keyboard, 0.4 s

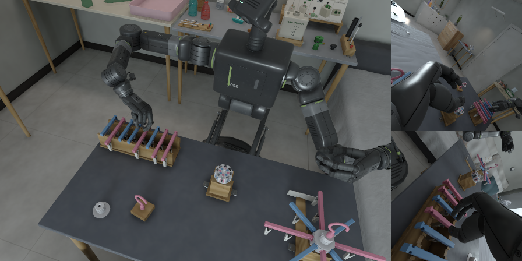R -175 734 697, -4 94 -34, 95 -7 -30, 20, tips 15 29 124, 24 64 126, 6 64 125, -10 40 66, -21 39 59. L 383 530 421, -87 19 47, 48 1 88, 23, tips 15 -28 124, 23 -66 125, 6 -66 125, -10 -40 66, -21 -39 59. Base. Camera 861, 4 73 68, 100 -6 0

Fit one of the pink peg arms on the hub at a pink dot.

R> d6 f20 w4 q1 x1
